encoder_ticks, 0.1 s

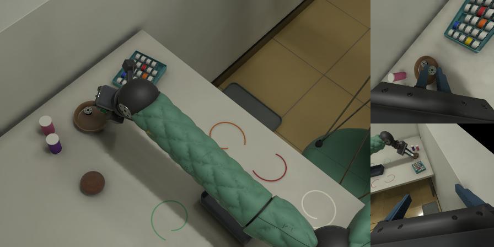R joints 0 37 44 142 -106 102 -10, 495 -498 309, 70 30 -64, 45 -89 8, 110. L joints 59 18 -64 83 58 -64 121, 912 -112 56, 33 -47 -82, -82 28 -49, 20. Torso joints 681. Camera 924 560 1135, -16 -47 -87, -97 22 5
2044,2464,2552,3658,844,3212,1933,110,2714,2253,1317,2989,2707,1325,3427,20,681

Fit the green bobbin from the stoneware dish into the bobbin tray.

2044,2464,2552,3658,844,3212,1933,110,2728,2259,1292,3004,2692,1317,3365,17,681
